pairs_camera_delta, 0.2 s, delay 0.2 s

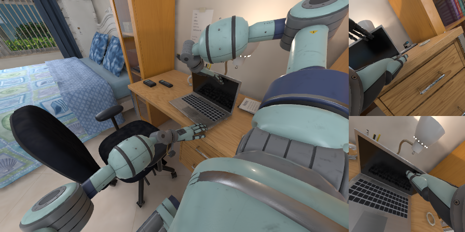R 151 -143 611, 6 74 67, 90 -33 28, 30, tips 55 104 74, 27 144 96, 3 152 101, -17 142 101. L 98 139 624, 40 56 72, -76 65 -8, 29, tips 56 -104 74, 27 -143 96, 5 -153 102, -17 -145 97. Camera 1207, 1 -76 -65

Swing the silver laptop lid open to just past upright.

R: position x=+47 y=-29 z=+22 rotation rx=-0.4 ry=-0.5 rz=+0.7 grip=+4 thumb thumb_x=+0 thumb_y=+0 thumb_z=+0 index index_x=+0 index_y=-1 index_z=+0 middle middle_x=+0 middle_y=+8 middle_z=-13 ring ring_x=-1 ring_y=+3 ring_z=-4 | L: position x=-3 y=+13 z=+7 rotation rx=-2.6 ry=-1.4 rz=+2.1 grip=-15 thumb thumb_x=+0 thumb_y=+0 thumb_z=+0 index index_x=-1 index_y=+0 index_z=+1 middle middle_x=+0 middle_y=+9 middle_z=+9 ring ring_x=+3 ring_y=+17 ring_z=+15
